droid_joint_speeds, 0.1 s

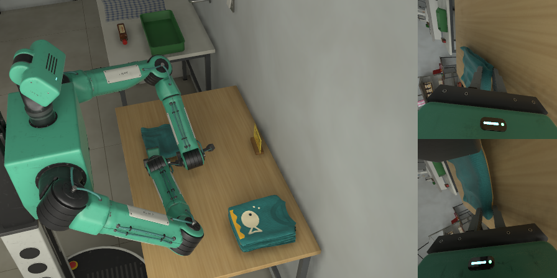R joints 52 5 -99 95 41 -28 103, 370 271 29, 0 82 -57, -1 -57 -82, 25. L joints 80 22 -126 95 67 -107 -97, 505 273 29, 0 82 -57, 0 -57 -82, 24. Torso joints 676. Base. Camera 265 -1108 1438, 18 70 -69, 96 -27 -3

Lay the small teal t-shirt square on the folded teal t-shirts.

[-0.01, 0.02, -0.01, 0.00, 0.00, 0.01, -0.01, 0.83, -0.02, -0.03, 0.01, -0.01, 0.01, -0.01, 0.03, 0.83, 0.000, 0.000, 0.000, 0.00]
